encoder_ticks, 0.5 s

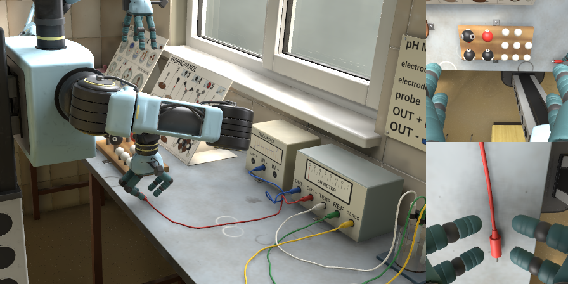R joints 81 25 -107 128 -110 79 107, 272 -34 17, 0 0 -100, -100 2 0, 25, tips 19 -21 109, 19 21 109, -19 20 109, -19 -21 109. L joints 142 60 -107 106 -57 111 -41, 381 266 377, 0 0 -100, 0 -100 0, 112, tips 19 66 131, 19 -66 131, -19 -66 131, -19 66 131. Torso joints 635. Base. Camera -249 -1173 663, 50 79 -36, 85 -52 5
2971,2335,832,3505,801,2945,3267,25,19,-21,109,19,21,109,-19,20,109,-19,-21,109,3667,2726,834,3252,1404,3305,1577,112,19,66,131,19,-66,131,-19,-66,131,-19,66,131,635,0,0,2048

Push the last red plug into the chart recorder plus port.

2942,2317,801,3458,768,2920,3226,25,19,-21,109,19,21,109,-19,21,110,-19,-21,110,3667,2725,834,3252,1404,3305,1577,112,19,66,131,19,-66,131,-19,-66,131,-19,66,131,635,0,0,2048
